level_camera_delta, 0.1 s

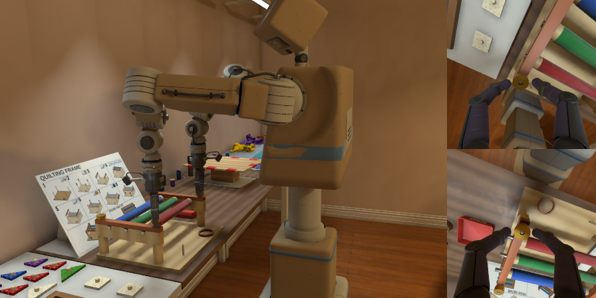R -98 394 1307, 0 100 0, -10 1 -99, 36, tips 0 -26 146, 0 26 146. L -212 394 1029, 1 100 0, -14 0 99, 36, tips 0 26 146, 0 -26 146. Base. Camera 548, -1 18 98, 100 3 0

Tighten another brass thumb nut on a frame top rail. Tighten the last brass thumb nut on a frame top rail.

R499499500500439500501t500500500i500499500 L499500500499447500501t500500500i500500500 B500500500
